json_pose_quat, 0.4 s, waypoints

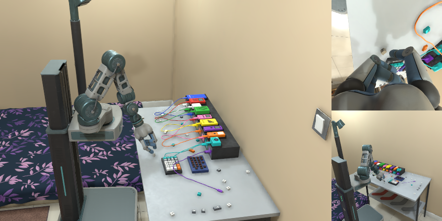R 355 -123 49, 46 -18 -87, 81 -32 49, 0, tips 0 21 128, 23 0 158, 0 -19 95, -22 0 158. Base. Camera 322 -1707 1115, 6 89 -46, 100 -6 2
{"arm": {"position": [0.355, -0.123, 0.049], "rotation": [0.211, 0.800, 0.543, 0.144], "gripper": 0.000, "thumb": [0.000, 0.021, 0.128], "index": [0.023, 0.000, 0.158], "middle": [0.000, -0.019, 0.095], "ring": [-0.022, 0.000, 0.158]}, "base": [0.000, 0.000, 0.000]}

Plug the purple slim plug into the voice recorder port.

{"arm": {"position": [0.359, -0.126, 0.028], "rotation": [0.213, 0.792, 0.553, 0.149], "thumb": [0.000, 0.027, 0.122], "index": [0.022, 0.000, 0.158], "middle": [0.000, -0.023, 0.098], "ring": [-0.023, 0.000, 0.158]}}
